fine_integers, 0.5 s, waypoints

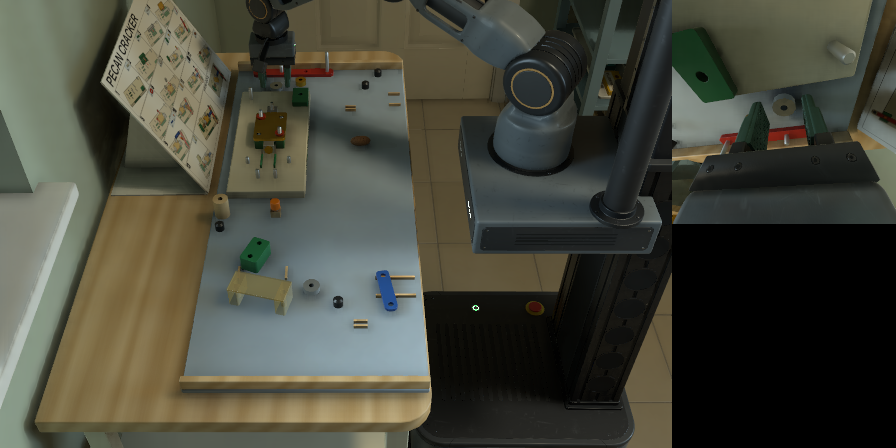R 565 -313 45, 0 0 -100, 100 1 0, 43. Base. Camera 375 1151 1025, 3 -71 -70, -100 -2 -2
56466,-31305,4479,-22046,-22295,-9,4262,0,0,0

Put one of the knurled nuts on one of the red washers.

56482,-31290,2978,-22058,-22302,-15,4262,0,0,5
